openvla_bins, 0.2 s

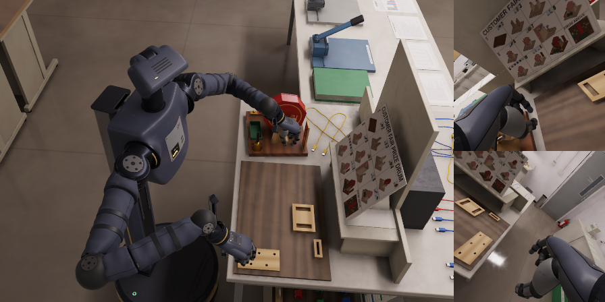R 36 327 1361, -2 69 73, 100 7 -3, 46, tips 15 5 125, 15 88 125, 6 44 74, -10 40 66, -21 39 59. L 259 -31 1833, -2 69 73, -100 4 -6, 4, tips 15 -33 124, 16 -61 125, 7 -43 74, -10 -41 66, -22 -39 60. Base. Camera 1535, 2 -69 -73

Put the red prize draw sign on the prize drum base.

128 128 128 128 128 128 123 128 128 128 128 128 128 128 128 128 128 128 128 128 128 128 125 131 125 128 128 128 10 128 128 128 128 128 128 128 128 128 128 128 128 128 128 128 128 128 128
